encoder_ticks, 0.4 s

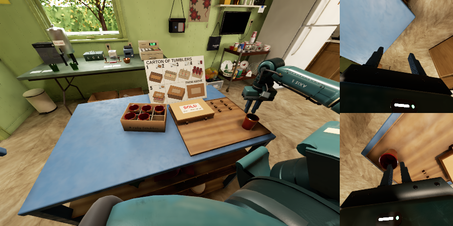R joints 109 98 -103 95 -96 98 -146, 314 -590 119, -4 -6 -100, 62 78 -8, 21. L joints 103 72 -88 114 -91 90 -123, 445 328 198, 27 0 -96, -24 97 -7, 68. Torso joints 335. Base. Head -27 40. Camera 105 -38 472, 68 -35 -65, -45 -89 0
3284,3168,878,3124,956,3164,391,21,3216,2863,1050,3349,1014,3070,653,68,335,0,0,2048,1741,2505

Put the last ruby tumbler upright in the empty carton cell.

3264,3180,862,3140,954,3128,398,21,3216,2863,1050,3348,1014,3070,653,68,335,0,0,2048,1742,2505
